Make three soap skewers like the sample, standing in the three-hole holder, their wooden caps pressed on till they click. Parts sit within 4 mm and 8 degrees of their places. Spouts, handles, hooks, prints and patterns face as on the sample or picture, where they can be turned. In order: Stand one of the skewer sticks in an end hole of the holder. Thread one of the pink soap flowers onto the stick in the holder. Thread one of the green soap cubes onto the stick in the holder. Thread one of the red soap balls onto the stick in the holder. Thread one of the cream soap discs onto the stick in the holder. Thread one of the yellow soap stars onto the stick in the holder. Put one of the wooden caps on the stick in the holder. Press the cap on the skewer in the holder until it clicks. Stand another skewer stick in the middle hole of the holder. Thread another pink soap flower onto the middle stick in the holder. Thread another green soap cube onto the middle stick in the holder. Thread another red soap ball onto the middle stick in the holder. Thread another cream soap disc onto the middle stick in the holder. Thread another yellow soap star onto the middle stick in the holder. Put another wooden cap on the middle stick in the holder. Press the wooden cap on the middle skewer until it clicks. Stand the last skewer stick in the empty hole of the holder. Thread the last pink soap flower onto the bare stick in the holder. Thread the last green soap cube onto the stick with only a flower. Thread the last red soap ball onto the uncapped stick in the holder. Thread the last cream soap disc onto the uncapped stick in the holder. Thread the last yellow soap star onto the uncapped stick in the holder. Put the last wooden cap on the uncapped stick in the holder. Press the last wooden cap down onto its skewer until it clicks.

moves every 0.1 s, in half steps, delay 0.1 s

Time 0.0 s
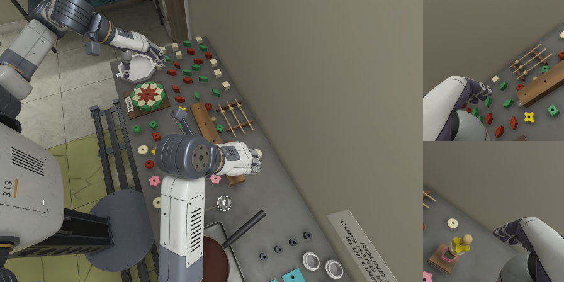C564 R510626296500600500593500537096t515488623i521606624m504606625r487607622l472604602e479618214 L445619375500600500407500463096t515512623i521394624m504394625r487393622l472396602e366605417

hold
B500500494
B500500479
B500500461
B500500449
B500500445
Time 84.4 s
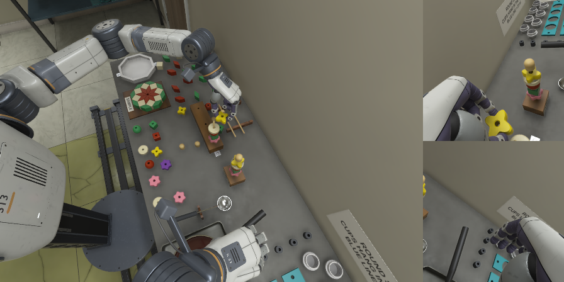C564 R509622251500600500593500537070t515505624i521589626m504590626r488590621l472592608e451595168 L507639343490597476408500539014t515475624i515436625m507455564r490458557l479458552e418611400

Li501505499m500501501r500500501l500501501
L493500499m500501502l500501502
L476502500499498499500r500501502
L466506499
L465510500499498499500
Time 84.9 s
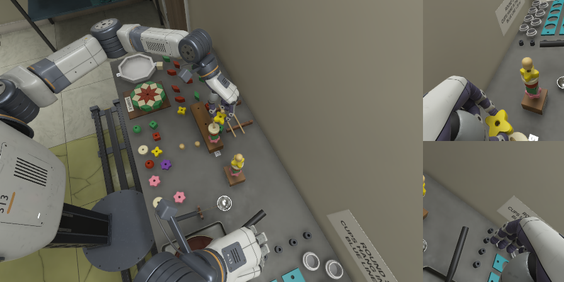C564 R509622250500600500593500537070t515505624i521589626m504590626r488590621l472592608e451595168 L506639343490597476408500539014t515475624i516436626m507456565r490458558l478459553e417611401

L476512500
L489514501
L497516500
L499522499
L499532499
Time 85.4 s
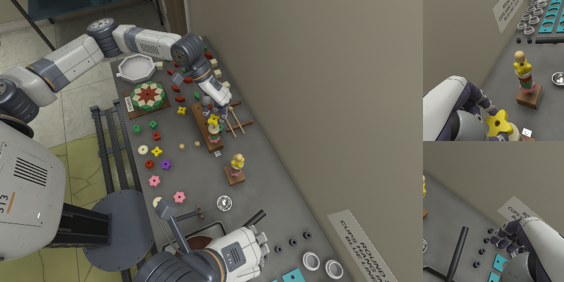C564 R509622250500600500593500537070t515505624i521589626m504590626r488590621l472592608e451595168 L501643343491597475407501538014t515475624i516436626m507456566r490459559l478459553e412613404

L500542500
L501540501e497508500
L503530500
L501516499
L500508500
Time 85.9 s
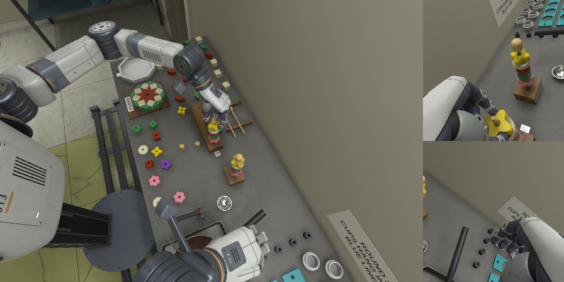C564 R509622251500600500593500537070t515505624i521589626m504590626r488590621l472592608e451595168 L501651343491596475407501538014t515475624i516436626m507456566r490459559l478459553e412615404

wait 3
L500500500t500497499i500503499
L499502499t499500500i500501500
Lt500502500i500498500
L500498500t500504500i500496500
L500476500t500510500i500487500m500500502r500500502l500500501
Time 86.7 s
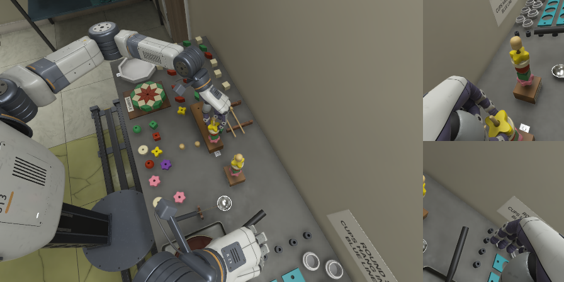C564 R509622250500600500593500537070t515505624i521589626m504590626r488590621l472592608e451595168 L501652343491597475407501538015t515476624i515435626m507456566r490459559l478459553e411616404

L497452500t500508500m500501505r500501504l501502503
L479438497t500504500m499500506r500501505
L455446497m499500505r500501504l500501504
L427480494m500500503
L411522495i500501499m500500502r500500502l500500502
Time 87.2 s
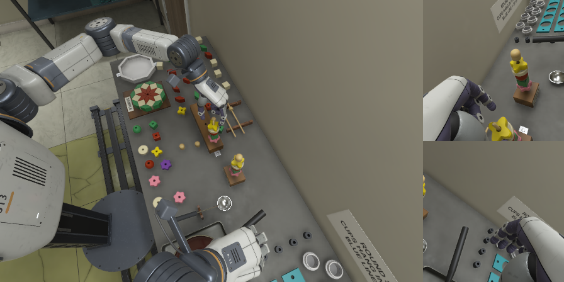C564 R509622250500600500593500537070t515505624i521589626m504590626r488590621l472592608e451595168 L497642342491597476408501538030t515484624i515422626m506456572r490460564l479461557e409612406

L415562496
L430586496501502501500m500500501l501500501e440514524
L445600496
L453604495
L455606497
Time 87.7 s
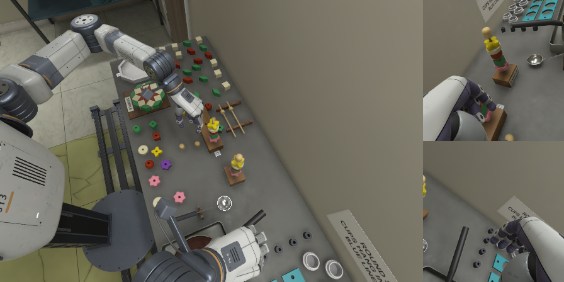C564 R509622251500600500593500537070t515505624i521589626m504590626r488590621l472592608e451595168 L478656341491597477408501539029t515484624i515423625m506456574r490460566l479461559e394615412

L456602498
L464582498
L477558498
L490530499
hold
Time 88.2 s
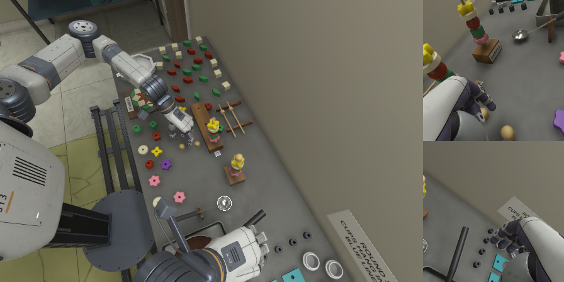C564 R509622251500600500593500537070t515505624i521589626m504590626r488590621l472592608e451595168 L468679340491597476408500539029t515484624i515423625m506457574r490460566l479461559e387622414

hold
hold
L500512500t500495500i500504500
L500524500499502501500
L499532499t500495500
L500530500t500496500i500503500
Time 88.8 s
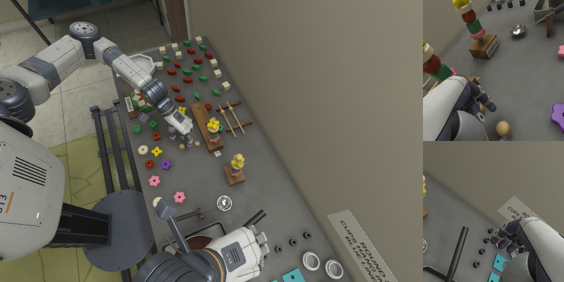C564 R509622250500600500593500537070t515505624i521589626m504590626r488590621l472592608e451595168 L468682340490597476408500539026t515482624i515425625m506457574r490460566l479461559e387623413

L500524500t500496500i500503500
L500518500t500496500i500503500
L500510500t500496500i500503500
Lt500496500i500503500
Lt500496500
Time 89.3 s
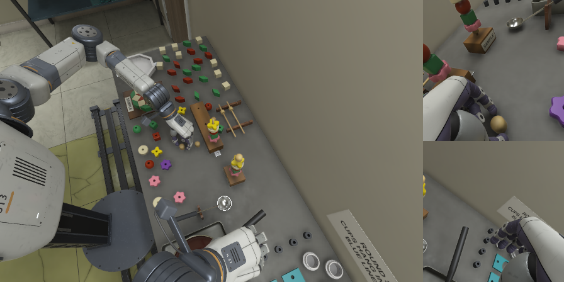C564 R509622251500600500593500537070t515505624i521589626m504590626r488590621l472592608e451595168 L468688340490596476408500540017t515476624i516430625m506457574r490460566l479461559e388625413

Lt500496500i500503500
Lt500496500
L500496500t500496500i500503500
L501478501t500496500i500503500
L506454503t500498500i500501500
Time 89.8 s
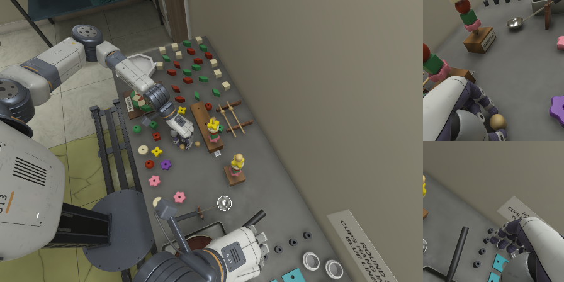C564 R509622251500600500593500537070t515505624i521589626m504590626r488590621l472592608e451595168 L468688340490596476408500539009t515469624i516433625m506457574r490460566l479461559e388625413

L519428509m500500499r500500499l500500499
L533410517t500499499m500500498r500500498e514468502
L545404525t500498499i500503499l500500498
L549400526
L551400527i500502500m500500499r500500499
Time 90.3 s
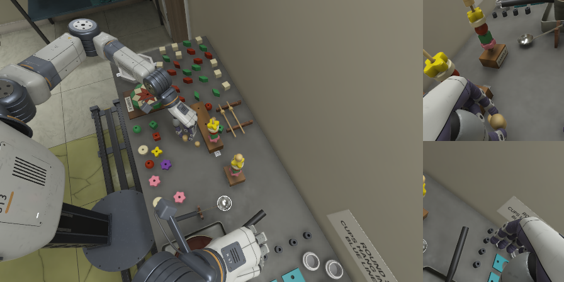C564 R509622250500600500593500537070t515505624i521589626m504590626r488590621l472592608e451595168 L472672343490597476408500539008t515469624i516433625m506456573r490460565l479461559e390619413

L549400526
L554404524
L562408521
L574424510e564476474
L582444499e575478465
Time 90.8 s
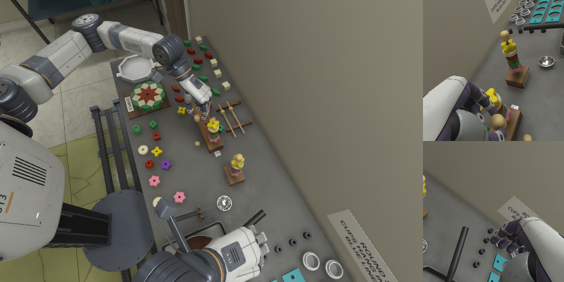C564 R509622251500600500593500537070t515505624i521589626m504590626r488590621l472592608e451595168 L485648349490597476408500539008t515469624i516434625m506456572r490460564l479461557e399613411

L572474489e566486465
L553498486
L528508490
hold
hold
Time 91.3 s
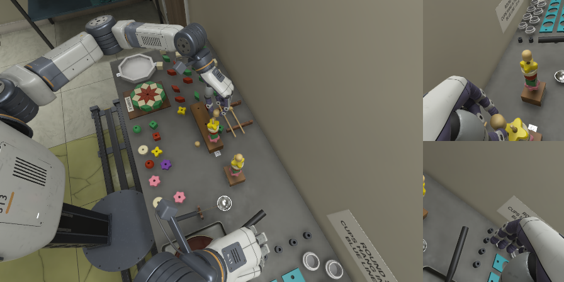C564 R509623250500600500593500537070t515505624i521589626m504590626r488590621l472592608e451595168 L502639348489596476408500540008t515469624i516434626m506456572r490460564l479461557e413611404

hold
L500500500
L494502495
L484506485500500503500
L479510484
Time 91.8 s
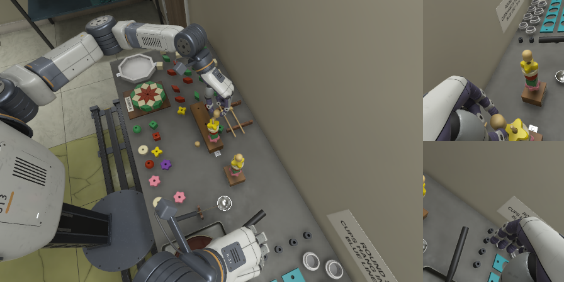C564 R509622250500600500593500537070t515505624i521589626m504590626r488590621l472592608e451595168 L502639348490597476408500539008t515469624i516434625m506456572r490460564l479461557e412611404

L487512488500500503500
L495514493
L501512493
L505510491
L505506488
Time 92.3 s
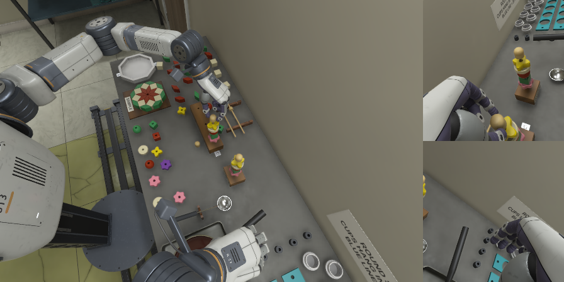C564 R509622250500600500593500537070t515505624i521589626m504590626r488590621l472592608e451595168 L499642345488596476408498539008t515469624i516434626m506456572r490460564l479461557e412612404

L504506490
hold
hold
hold
Lt500499500i500501500
L500502500t500501500i500501500
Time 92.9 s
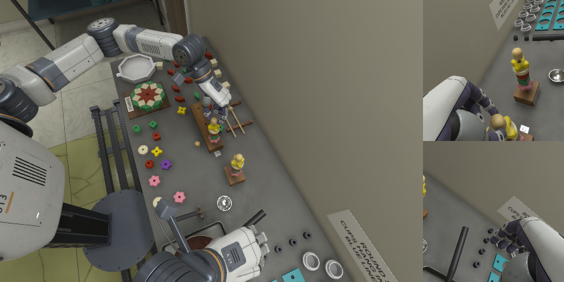C564 R509622251500600500593500537070t515505624i521589626m504590626r488590621l472592608e451595168 L500643343488596476408498539008t515469624i516434625m506456572r490460564l479461557e413612404

Lt500502500i500498500
L500498500t500504500i500496500
L500484500501500499500
L500472500504500498500t500504500i500499500m500500501r500500501l500500501
L500472497514500494500m500500502
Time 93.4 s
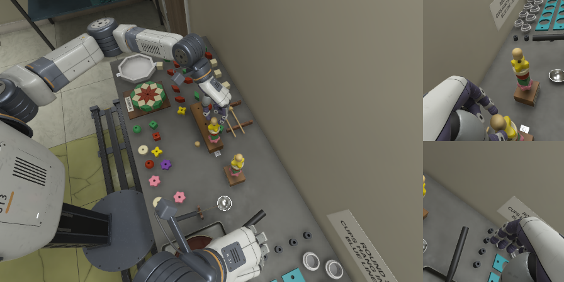C564 R509622251500600500593500537070t515505624i521589626m504590626r488590621l472592608e451595168 L500643343488596476408498539013t515472624i516430626m506456572r490460564l479461557e413612404

L500480494521500489500t500502500r500500502l500500502
L501488493525500487500
L501490493525500487500m500500501
L500492494521500489500
L500492497515500492500
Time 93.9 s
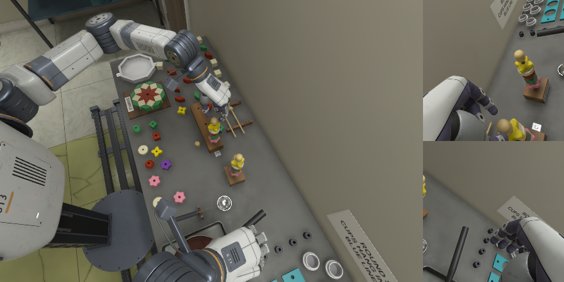C564 R509622250500600500593500537070t515505624i521589626m504590626r488590621l472592608e451595168 L500638343495599491408499539016t515475624i516431626m506457573r490460566l479461559e414608403

hold
L500498500504500498500
hold
hold
L500502500t500495500i499505500
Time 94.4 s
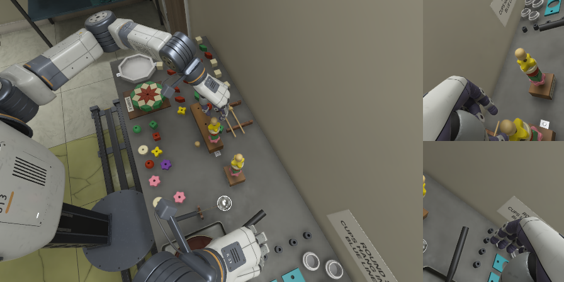C564 R509622251500600500593500537070t515505624i521589626m504590626r488590621l472592608e451595168 L501637343500600500408500539016t515475624i516431626m507457574r490460566l479461559e415606402

L500504500
L500506500t500495500i500506500
Lt500496500i501506500
L500502500t500496500i501506500
L500502500t500496500i501506500
